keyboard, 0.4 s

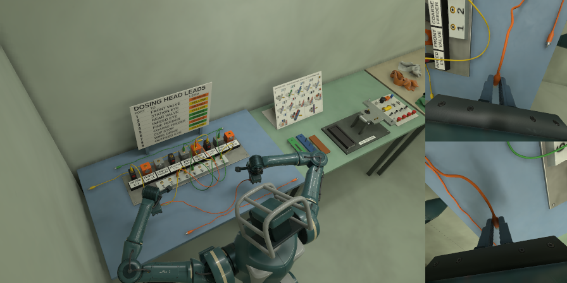R 302 1349 848, 8 98 17, -24 -15 96, 13. L -190 1303 638, -3 98 17, 42 17 -89, 13. Base. Camera 1451, 5 77 63, 100 -7 0

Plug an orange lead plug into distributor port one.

R> a84 r23 s7 i1 e9 j18 x3 L> a17 r20 w61 i16 q13 l17 x3
